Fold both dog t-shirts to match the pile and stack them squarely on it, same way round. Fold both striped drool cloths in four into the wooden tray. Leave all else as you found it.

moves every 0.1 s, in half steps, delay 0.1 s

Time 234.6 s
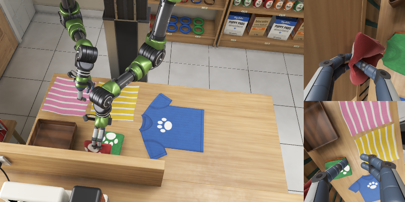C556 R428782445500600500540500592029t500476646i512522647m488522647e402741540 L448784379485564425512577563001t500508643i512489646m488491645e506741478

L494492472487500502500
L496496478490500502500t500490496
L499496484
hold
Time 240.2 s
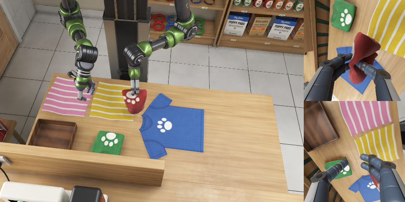C556 R428782445500600500540500592029t500476646i512522647m488522647e402741540 L486788455504587451493550587001t500508643i512489646m488491645e549741525

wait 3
B500502500
B500507500
B499515500
B499524500
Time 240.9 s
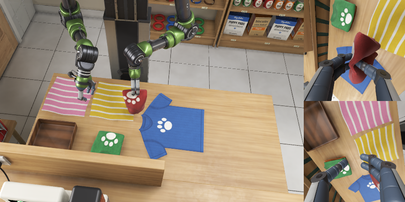C556 R429782445500600500540500592029t500476646i512522647m488522647e403741540 L487788455504587451493550587001t500508643i512489646m488491645e550741525

B499532500
B499539500
B498546500
B498553501
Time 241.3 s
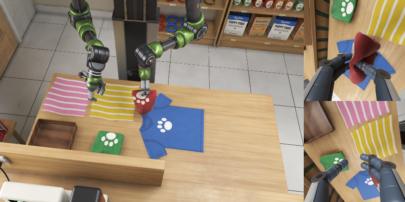C556 R443782445500600500540500592029t500476646i512522647m488522647e415741539 L501788455504587451493550587001t500508643i512489646m488491645e562741525

B498558501
B498562500
B498566500
B498570500
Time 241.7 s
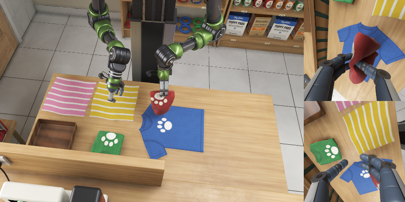C556 R467782444500600500540500592029t500476646i512522647m488522647e438741539 L525788454504587451493550587001t500508643i512489646m488491645e585741524

B497572501
B497572500
B497572500
B498571500
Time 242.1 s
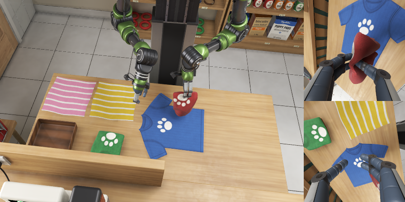C556 R497782443500600500540500592029t500476646i512522647m488522647e467741538 L555788453504587451493550587001t500508643i512489646m488491645e614741523

B498570501
Lm500509497 B498566501
B498563500
B498558500
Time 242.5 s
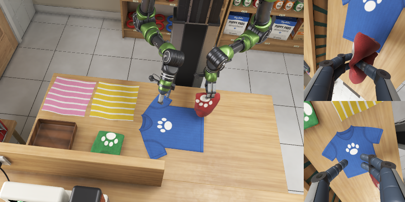C556 R525782442500600500540500592029t500476646i512522647m488522647e496741537 L583788453504587451493550587001t500508643i512489646m488492645e642741523

B498553500
B498546500
B499539500
B499532500
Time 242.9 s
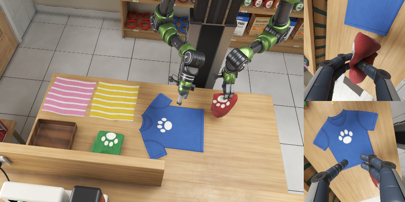C556 R546782442500600500540500592029t500476646i512522647m488522647e518741536 L604788452503587451493550587001t500508643i512489646m488492645e664741522

B499524501
B499516500
hold
hold
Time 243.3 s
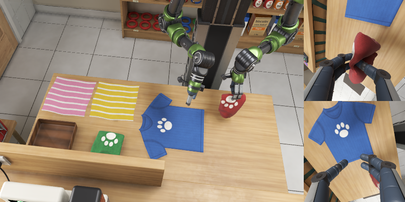C556 R555782442500600500540500592029t500476646i512522647m488522647e528741536 L613788452504587451493550587001t500508643i512489646m488492645e675741522

hold
B500500500
hold
hold
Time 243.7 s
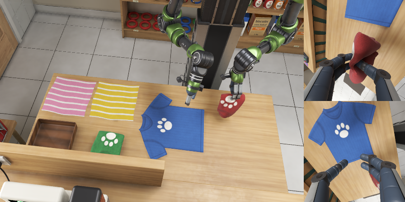C556 R554782442500600500540500592029t500476646i512522647m488522647e529741536 L612788452504587451493550587001t500508643i512489646m488492645e675741522

hold
hold
hold
hold
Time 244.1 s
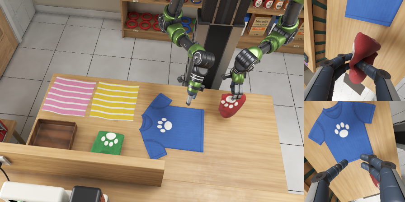C556 R555782442500600500540500592029t500476646i512522647m488522647e529741536 L613788452504587451493550587001t500508643i512489646m488492645e675741522

hold
hold
hold
hold
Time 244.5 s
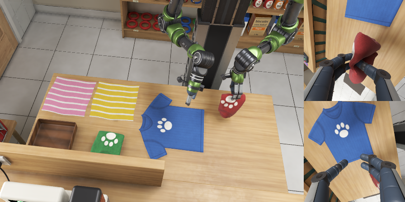C556 R555782442500600500540500592029t500476646i512522647m488522647e529741536 L613788452504587451493550587001t500508643i512489646m488492645e675741522

hold
hold
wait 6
L500502500
L500508500502500501500
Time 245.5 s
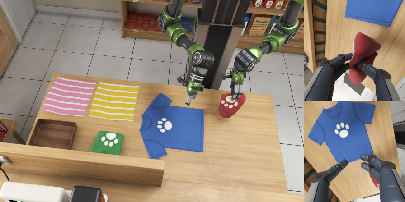C556 R555782442500600500540500592029t500476646i512522647m488522647e529741536 L613788452504587451493550587001t500508643i512489646m488492645e675741522

L499514497504500500500
L498520495
L497526492507500499500
L498530490507500499500
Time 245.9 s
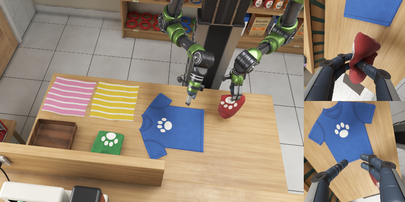C556 R555782442500600500540500592029t500476646i512522647m488522647e529741536 L613790451504588452493548587001t500508643i512489646m488492645e674741522

L498532490507500499500
L499530488506500501500
L499526486506500501500
L500524482506500501500t500489495
